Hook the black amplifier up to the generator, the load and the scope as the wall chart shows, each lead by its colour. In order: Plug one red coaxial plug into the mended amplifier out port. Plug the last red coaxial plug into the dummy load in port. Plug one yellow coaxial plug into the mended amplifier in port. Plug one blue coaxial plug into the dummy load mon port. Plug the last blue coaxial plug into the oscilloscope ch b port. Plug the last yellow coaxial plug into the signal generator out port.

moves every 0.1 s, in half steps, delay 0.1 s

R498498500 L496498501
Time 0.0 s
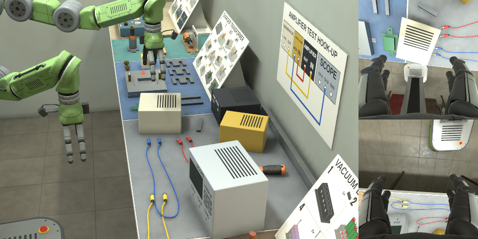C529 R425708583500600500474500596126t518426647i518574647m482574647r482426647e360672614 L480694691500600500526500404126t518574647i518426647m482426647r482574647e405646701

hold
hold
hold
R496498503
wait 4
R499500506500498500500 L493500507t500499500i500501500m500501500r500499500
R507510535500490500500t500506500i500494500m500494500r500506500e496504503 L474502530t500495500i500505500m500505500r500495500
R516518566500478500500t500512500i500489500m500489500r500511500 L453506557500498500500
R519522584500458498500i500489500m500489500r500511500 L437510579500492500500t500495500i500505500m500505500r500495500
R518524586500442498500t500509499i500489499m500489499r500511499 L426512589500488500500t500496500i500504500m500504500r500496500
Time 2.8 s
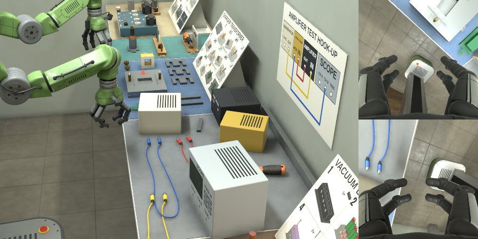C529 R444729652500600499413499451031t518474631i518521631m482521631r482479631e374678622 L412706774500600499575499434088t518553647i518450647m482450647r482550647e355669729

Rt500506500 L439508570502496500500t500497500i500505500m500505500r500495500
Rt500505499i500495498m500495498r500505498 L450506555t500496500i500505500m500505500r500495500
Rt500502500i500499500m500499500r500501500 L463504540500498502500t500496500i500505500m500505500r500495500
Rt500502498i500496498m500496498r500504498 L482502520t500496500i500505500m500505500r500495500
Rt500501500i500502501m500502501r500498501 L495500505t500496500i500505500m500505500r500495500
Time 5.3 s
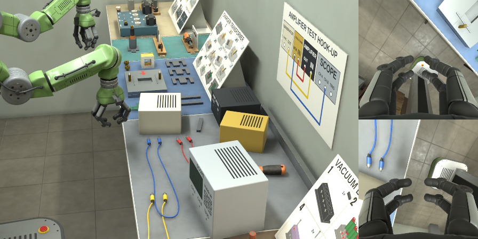C529 R444729652500600500413500451023t518481630i518519631m482519631r482481631e374678622 L401707788500600500576500435017t518517647i518484647m482484647r482516647e352669733

Lt500494500i500506500m500506500r500495500
Lt500494500i500506500m500506500r500494500
Lt500494500i500506500m500506500r500494500
Lt500494500i500506500m500506500r500494500
Lt500494500i500506500m500506500r500495500 B501500500
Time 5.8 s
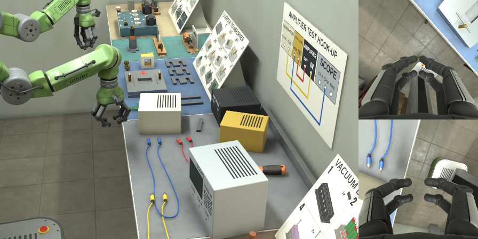C529 R444729652500600500413500451023t518481630i518519631m482519631r482481631e374678622 L401707788500600500576500435000t518508647i518492647m482492647r482508647e352669733

Lt500495498i500508497m500508497r500492497 B506500499
Lt500487493i500519490m500519490r500481490 B515501497
Lt500491496i500513494m500513494r500486494 B524501495
Lt500495498i500507497m500506497r500493497 B532501494
R508504500500500502500 Lt500497499i500506498m500505498r500494498 B539502493
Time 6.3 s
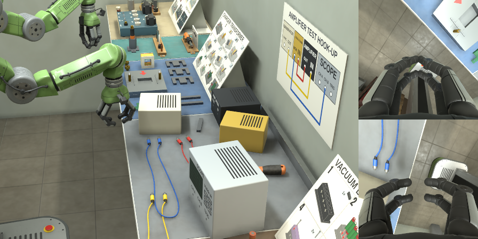C529 R452728653501600500412501452023t518481630i518519631m482519631r482481631e382678624 L411707789500600500576500434000t518506647i518494647m482494647r482506647e362669736

B545502492
R502500500 Li500506497r500494497 B550502491
B553502491
Lt500497498i500505497r500495497 B554502491
B554502490
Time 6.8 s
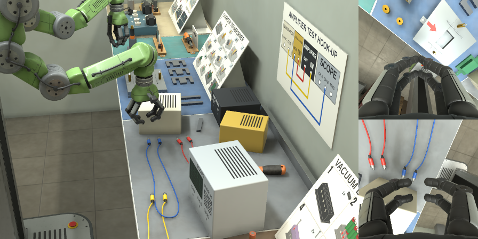C529 R479729658500600500411500455023t518481630i518519631m482519631r482481631e408678631 L442708795500600500573500432000t518506647i518494647m482494647r482506647e391669743

Lm500505498 B554502490
Li500505498m500505497 B552502491
B547502492
B542502492
Lr500495498 B536502493
